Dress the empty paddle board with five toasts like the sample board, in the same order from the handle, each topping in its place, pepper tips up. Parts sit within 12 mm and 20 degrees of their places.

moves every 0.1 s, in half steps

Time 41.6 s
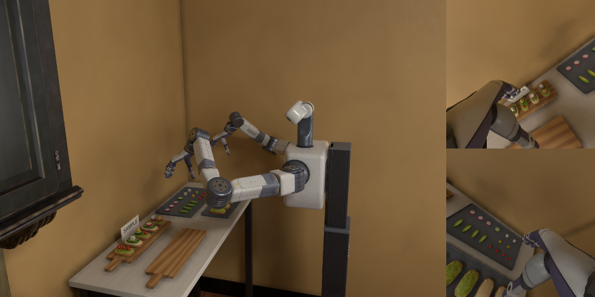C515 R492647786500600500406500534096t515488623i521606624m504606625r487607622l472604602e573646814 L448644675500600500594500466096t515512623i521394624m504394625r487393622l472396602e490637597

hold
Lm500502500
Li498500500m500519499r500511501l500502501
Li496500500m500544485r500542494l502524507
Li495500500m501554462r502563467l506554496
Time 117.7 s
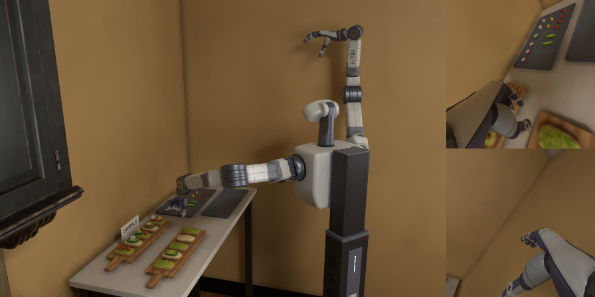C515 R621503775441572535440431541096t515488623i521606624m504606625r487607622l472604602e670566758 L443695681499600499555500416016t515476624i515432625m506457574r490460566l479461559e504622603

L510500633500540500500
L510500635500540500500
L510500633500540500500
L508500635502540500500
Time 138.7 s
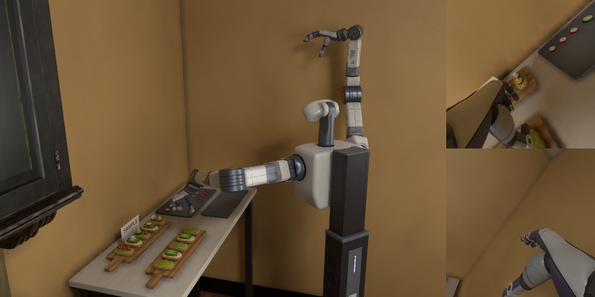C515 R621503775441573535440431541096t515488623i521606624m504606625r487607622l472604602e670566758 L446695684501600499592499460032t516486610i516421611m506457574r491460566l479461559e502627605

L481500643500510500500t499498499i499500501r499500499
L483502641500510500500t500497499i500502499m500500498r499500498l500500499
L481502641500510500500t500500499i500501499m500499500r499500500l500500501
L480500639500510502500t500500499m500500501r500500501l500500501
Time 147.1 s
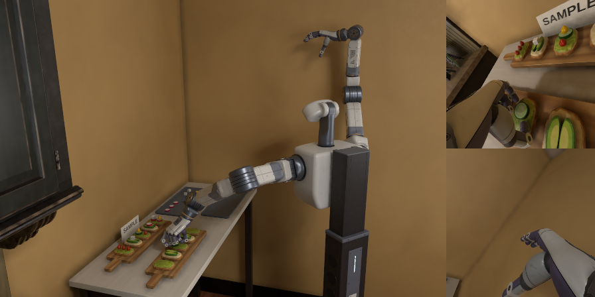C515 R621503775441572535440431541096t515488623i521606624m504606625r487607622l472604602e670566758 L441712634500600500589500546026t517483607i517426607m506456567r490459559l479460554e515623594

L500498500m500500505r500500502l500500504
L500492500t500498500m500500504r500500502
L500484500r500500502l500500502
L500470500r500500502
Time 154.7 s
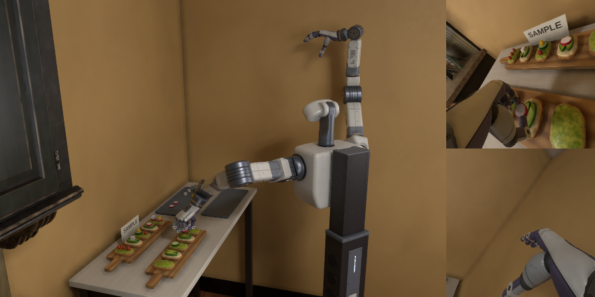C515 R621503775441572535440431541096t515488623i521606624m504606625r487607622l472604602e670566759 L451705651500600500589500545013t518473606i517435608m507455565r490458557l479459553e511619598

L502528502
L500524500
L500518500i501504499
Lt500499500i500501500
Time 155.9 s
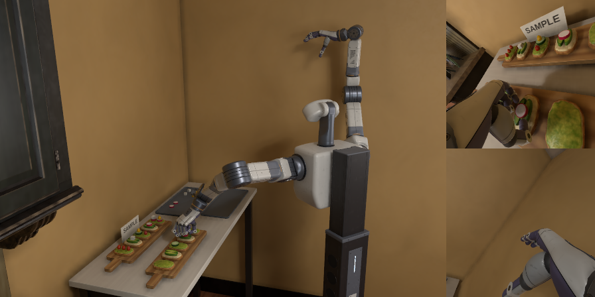C515 R621503775441572535440431541096t515488623i521606624m504606625r487607622l472604602e670566759 L451709651500600500589500545021t517479606i517427608m507456572r490459562l478461558e509620599

L500484500r500500502
L500470500r500500502e514500489
L499458504t500502501i500499500r500500502l501500501
L493446526500506500500r500500502
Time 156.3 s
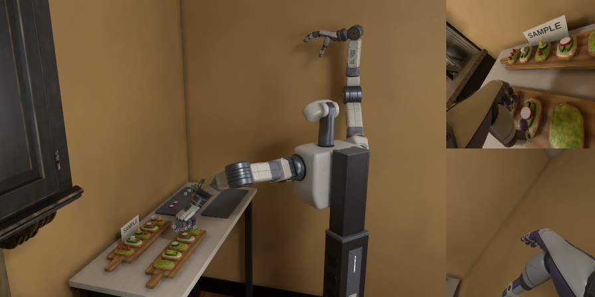C515 R621503775441572535440431541096t515488623i521606624m504606625r487607622l472604602e670566758 L450703652500600500589500545023t517480606i516427608m507457574r490459565l479461559e511619598

L485440554500512498500t500501500i500499500
L475458593500518498500r500501501
L467480624500522500500
L464496638500524500500
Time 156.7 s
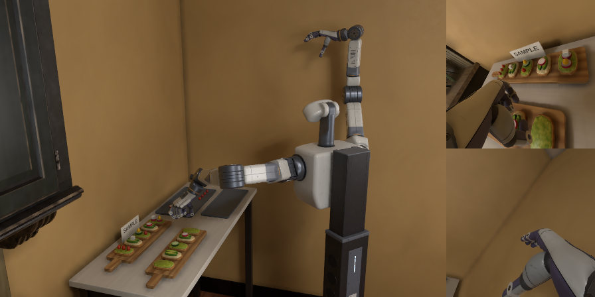C515 R621503775441572536440431541096t515488623i521606624m504606625r487607622l472604602e670566758 L445695671500600500594500533023t517480606i516426608m507457574r490460566l479461559e503623604

L462500639500524500500
L462500639500526500500
L464500638500526500500
L464500638500526502500
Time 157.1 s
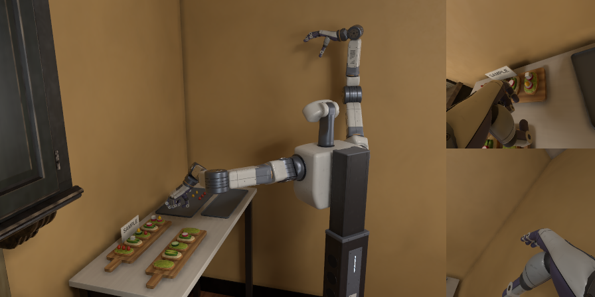C515 R621503775441572536440431541096t515488623i521606624m504606625r487607622l472604602e670566758 L438695699501600499599499516023t517480606i516426608m507457574r490460566l479461559e489634622

L464502638500526502500
L464506637500524502500e463544606
L464512637500524502500
L465522634502526502500
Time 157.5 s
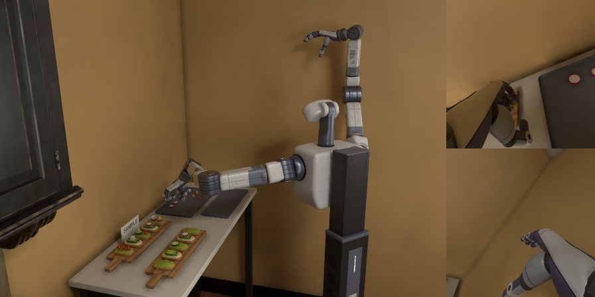C515 R621503775441573535440431541096t515488623i521606624m504606625r487607622l472604602e670566758 L431697727501600499600499498023t517480606i516426608m507457574r490460566l479461559e481643644

L467536632502526500500
L465548626500526502500
L468556619500524502500
L472552600500520502500
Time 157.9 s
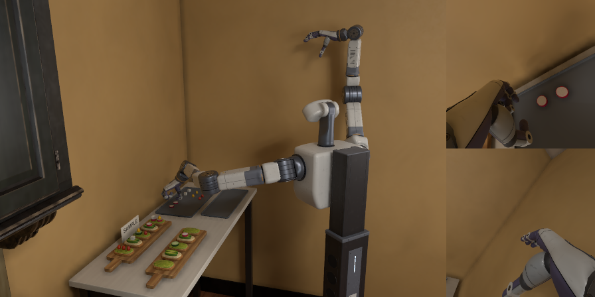C515 R621503775441573535440431541096t515488623i521606624m504606625r487607622l472604602e670566758 L425706752501600499598499481023t517480606i516426608m507457574r490460566l479461559e480651668

L478542578502516502500
L487524544
Le503498514
L498502498500500502500
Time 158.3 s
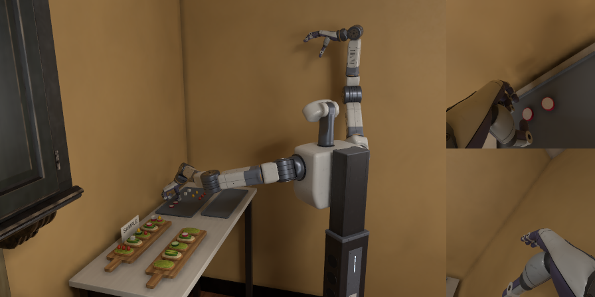C515 R621503775441573535440431541096t515488623i521606624m504606625r487607622l472604602e670566758 L423711760501600499597499476023t517480606i516426608m507457574r490460566l479461559e483654679

L497500497
hold
L498508498
L497524497
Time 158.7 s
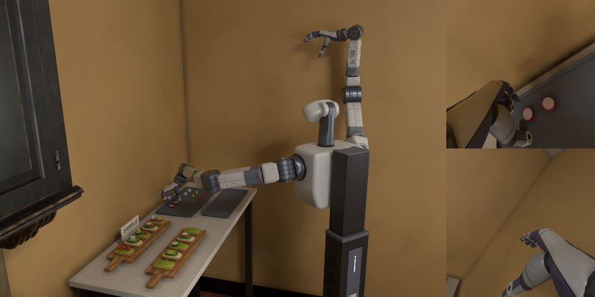C515 R621503775441572535440431541096t515488623i521606624m504606625r487607622l472604602e670566758 L422712760500600499597500476023t517480606i516426608m507457574r490460566l479461559e483654679

L497536495502500500500
L497540497
L499534496
L500526500
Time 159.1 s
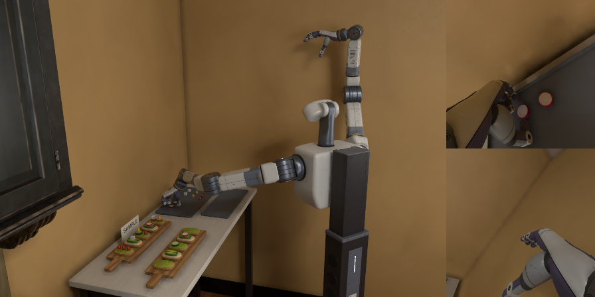C515 R621503775441573535440431541096t515488623i521606624m504606625r487607622l472604602e670566758 L422719759500600500597500476023t517480606i516426608m507457574r490460566l479461559e483657679

L500518500t501489500i502512500
hold
Lt500490500i501511500
Lt499500500i499500500
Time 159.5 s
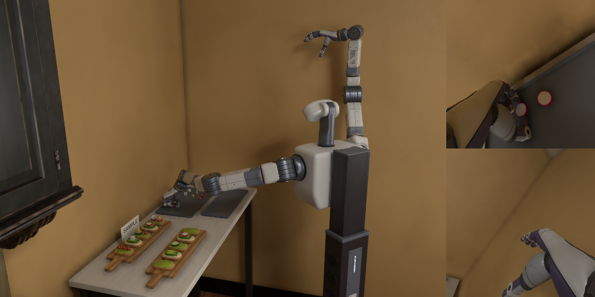C515 R621503775441572535440431541096t515488623i521606624m504606625r487607622l472604602e670566758 L422720759500600500597500476012t517473607i518435608m507457574r490460566l479461559e484658680

Lt499502498i500502498m500500498r500500499l500500499
Lt500501498i500503498m500500497r500500497l500500497
Lt501498499i501505499m500500497
Lm500500497r500500497l501500497
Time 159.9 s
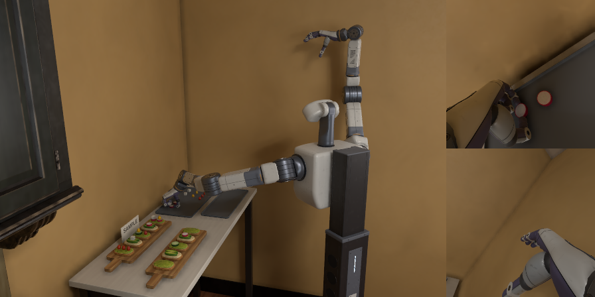C515 R621503775441572535440431541096t515488623i521606624m504606625r487607622l472604602e670566758 L422720759500600500597500476013t517474606i518436607m507456571r490460563l479461557e484658680

Lm500500497r500500497
Lt500498499m500500497r500500497l501499498
L500500500m500500497r500500497l500500498
L500492500m500500497r500499498l500499498
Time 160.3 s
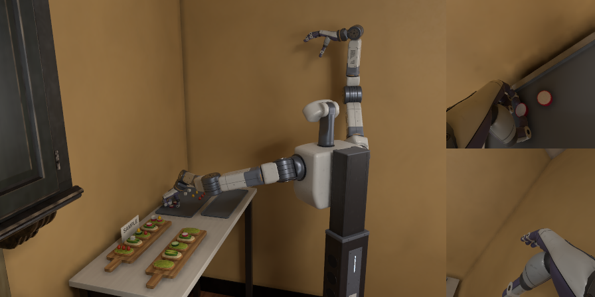C515 R621503775441572535440431541096t515488623i521606624m504606625r487607622l472604602e670566758 L422720759500600500597500476012t518473606i518435608m507456567r490460560l479460554e484658680

L500478500
L500462500t499499499m500499499l500499499
L502442498500498502500t499500500i500503499m500499500r499499500
L503416493500492500500m500500501l500500501
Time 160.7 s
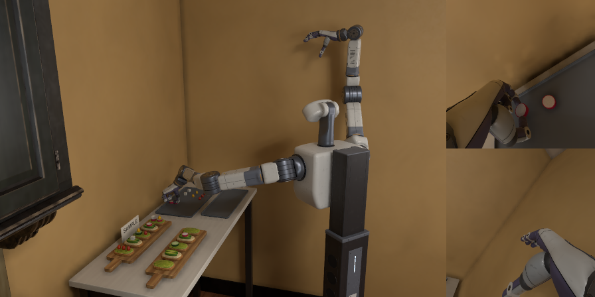C515 R621503775441573535440431541096t515488623i521606624m504606625r487607622l472604602e670566758 L422711759500600500597500477013t517474607i517435608m507456566r490459559l479459553e483655678

L510404469500484500500t500500499m500500502r500499501e486458464
L524410431500478500500t500499499
L535436394500472500500
L542468372500470498500
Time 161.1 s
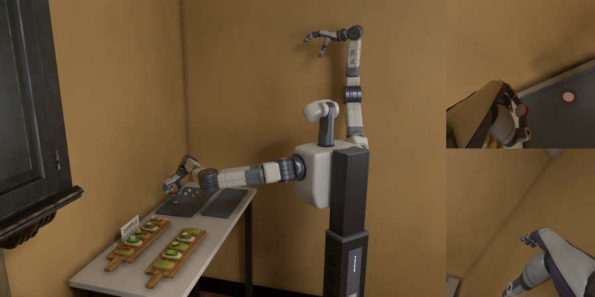C515 R621503775441572535440431541096t515488623i521606624m504606625r487607622l472604602e670566758 L427695744499600501600501493013t517474606i517435608m507456567r490458560l479459554e480648665

L546492361500470498500
L548502361498472498500t500498499i501504498
L548504359498472498500m500500499r500500499
L548502361500472498500t500497499i501506498m500500498l500500499
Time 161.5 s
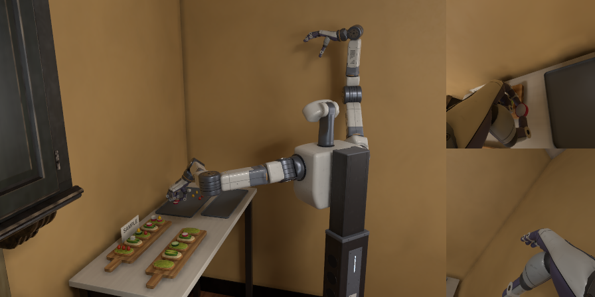C515 R621503775441573535440431541096t515488623i521606624m504606625r487607622l472604602e670566758 L435695720499600500599501510013t517474606i518435608m507456567r490458560l479459554e482643641

L548502359500470498500r499499498
L550506359500470498500m500500498
L548516361500470498500l500499499e549452404
L547528363500470498500
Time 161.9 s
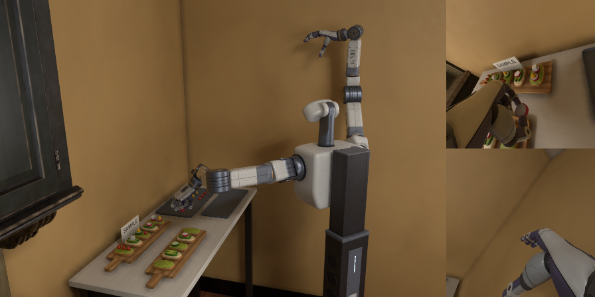C515 R621503775441572535440431541096t515488623i521606624m504606625r487607622l472604602e670566758 L446697689499600501595501533012t518473607i518435608m507456565r490458558l478459553e490632620

L542534379500474498500
L534538401498478498500t500499499i501505498
L523530436498486498500
L510516469500492498500t499500499m500500502r500501501l501501501
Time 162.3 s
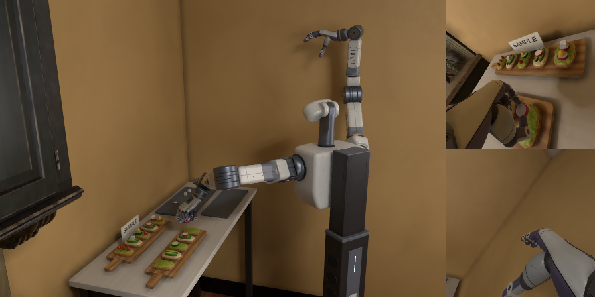C515 R621503775441572535440431541096t515488623i521606624m504606625r487607622l472604602e670566758 L452703671500600500589500545013t518473607i518435608m507456565r490458558l478458552e499625609

Li500504498r500501502
Lt499499499m500500502l501501502
Lm500500502
L500502500
L502514498
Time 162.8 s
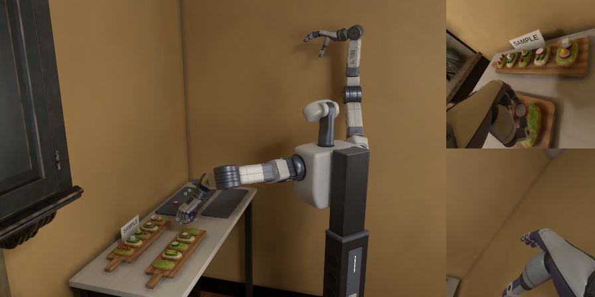C515 R621503775441572535440431541096t515488623i521606624m504606625r487607622l472604602e670566758 L452703671500600500589500545013t517474607i518436608m507456568r490459560l479460554e499625608

L503526495
L503532497498500500500
L502532498
L502528500
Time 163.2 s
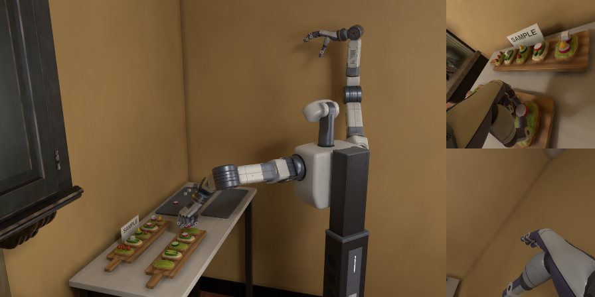C515 R621503775441572535440431541096t515488623i521606624m504606625r487607622l472604602e670566758 L452709670500600500589500545013t517474607i518436608m507456568r490459560l479460554e498626610

L502520498i500503499
L500510500t500499500i500501500
Lt500501500i500499500
Lt500504500i500497500
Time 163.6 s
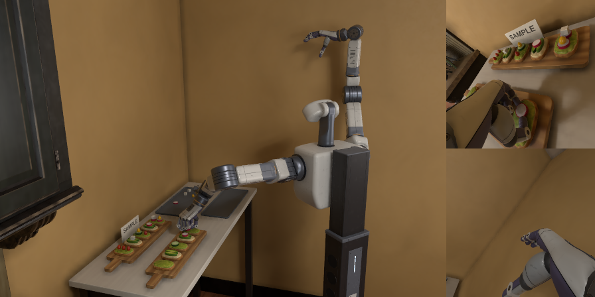C515 R621503775441572535440431541096t515488623i521606624m504606625r487607622l472604602e670566758 L452712670500600500589500545014t517474607i517435608m507456568r490459560l479460554e497626610

Lt499506501i499495499
Lt499505500i499493500m500501503r500500502l500500502
Lt500501500i500496500m500501504r500502503
Lt500499499i500498500m500500504r500502503l500500503
